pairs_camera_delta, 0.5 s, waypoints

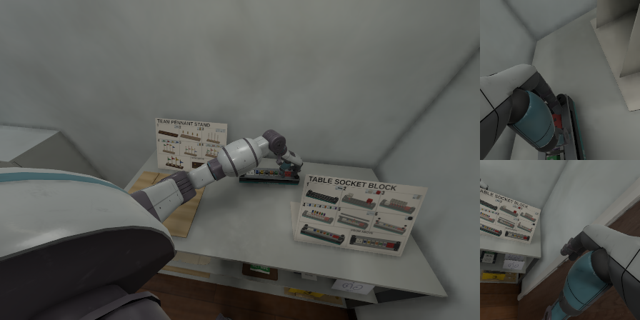R 465 300 -106, 0 72 70, 56 -58 59, 119, tips 21 -14 152, 30 130 154, 6 130 154. L 259 78 859, -2 71 70, -99 9 -13, 16, tips 22 -32 153, 23 -83 154, 8 -54 93. Base. Head 34 44. Camera 730, 0 -72 -70

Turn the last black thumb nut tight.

R: position x=+2 y=+0 z=+1 rotation rx=-0.1 ry=-0.1 rz=+0.1 thumb thumb_x=+0 thumb_y=+0 thumb_z=+0 index index_x=+0 index_y=+0 index_z=+0 middle middle_x=+0 middle_y=+0 middle_z=+0 | L: position x=+37 y=+4 z=-3 rotation rx=-0.1 ry=-0.2 rz=+0.1 grip=+1 thumb thumb_x=+0 thumb_y=+0 thumb_z=+0 index index_x=+0 index_y=-1 index_z=+0 middle middle_x=+0 middle_y=+0 middle_z=+0 | base forward=+0 left=+0 turn_left=+0.0
